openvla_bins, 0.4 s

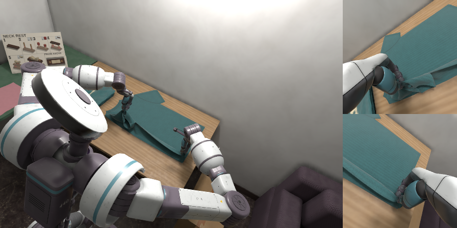R 74 246 1411, -32 85 42, 37 -29 88, 0, tips 22 54 151, 31 68 154, 6 66 153. L -325 -39 1499, -32 84 43, -39 30 -87, 0, tips 22 -54 151, 31 -69 155, 6 -64 152. Base. Camera 2027, 15 -68 -72

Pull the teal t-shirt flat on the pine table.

132 122 133 127 128 128 0 128 128 128 128 128 128 128 128 128 136 120 142 126 127 129 0 128 128 128 128 128 128 128 128 128 128 128 128
